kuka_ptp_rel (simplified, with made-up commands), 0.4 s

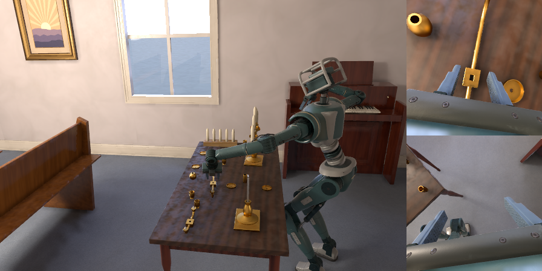R joints 74 109 -43 133 -76 87 29, 308 -397 281, 41 0 -91, 1 -100 0, 110. L joints 81 83 -100 59 -49 71 -88, 419 590 56, 29 -41 -86, -80 -60 1, 51. Torso joints 294. Base. Camera -644 1896 930, 61 -71 -34, -76 -64 -3

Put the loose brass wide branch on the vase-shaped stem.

L: PTP_REL {A1 -1.60, A2 -0.25, A3 -0.46, A4 -0.44, A5 0.95, A6 -1.81, A7 -0.99}
